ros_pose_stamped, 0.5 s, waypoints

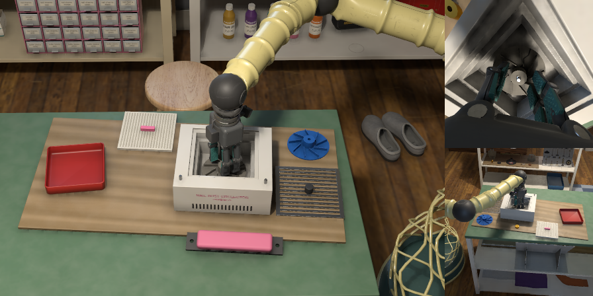R 793 87 75, 1 0 -100, -55 83 -1, 48. Base. Camera 717 1304 1332, 5 -71 -70, -100 -8 2
pose: {position: {x: 0.7927, y: 0.0867, z: 0.0752}, orientation: {x: -0.287, y: 0.958, z: -0.004, w: 0.007}}
gripper: {position: 0.0483}
base: {forward: 0.0000, left: 0.0000, turn_left: 0.000}

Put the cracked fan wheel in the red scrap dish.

pose: {position: {x: 0.7931, y: 0.0864, z: 0.0674}, orientation: {x: -0.287, y: 0.958, z: -0.004, w: 0.007}}
gripper: {position: 0.0183}
